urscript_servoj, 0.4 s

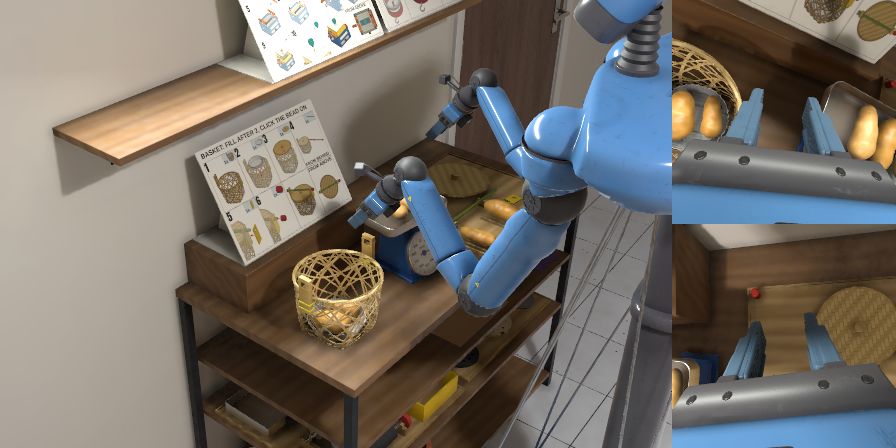R joints 29 33 92 17 -93 156, 657 -465 1056, 59 0 -81, 0 -100 0, 45. L joints -25 20 108 -11 -90 -154, 613 12 1033, 64 -9 -77, 3 -99 13, 46. Torso joints 700. Base. Camera -333 1556 2140, 47 -71 -53, -83 -55 0
servoj([0.5099, 0.5846, 1.6093, 0.2909, -1.6257, 2.7293]) # right
rq_move(134) # right
servoj([-0.4414, 0.3533, 1.8858, -0.1950, -1.5652, -2.6919]) # left
rq_move(131) # left
set_torso([0.700])
set_base([0.000, 0.000, 0.0000])

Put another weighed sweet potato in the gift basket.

servoj([-0.6968, 0.4002, 1.7624, -0.3532, -1.4684, -2.6665]) # left
set_base([0.000, 0.000, 0.0001])
